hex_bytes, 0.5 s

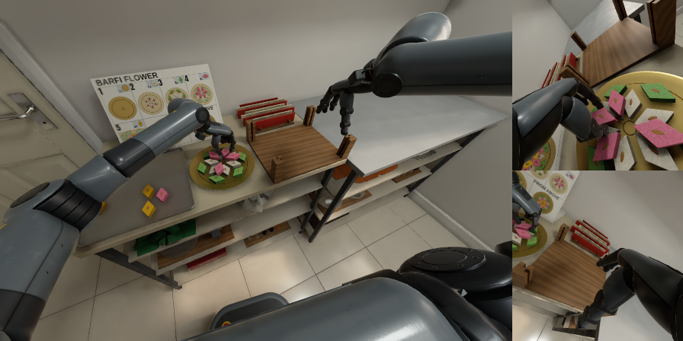R 222 269 442, 0 100 0, -25 0 97, 96, tips 17 -13 122, 29 106 123, 6 107 125, -18 107 121. L -125 458 525, 0 100 -1, -80 0 -59, 18, tips 17 -21 124, 25 -67 125, 6 -45 65, -13 -42 59. Camera 498, 0 74 67, 100 0 0

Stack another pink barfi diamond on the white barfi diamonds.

8018018008008007FF0008008008008008008008008008008008008007A39936997FD7FC880A697FE87380180F7648018008078657FE80B854
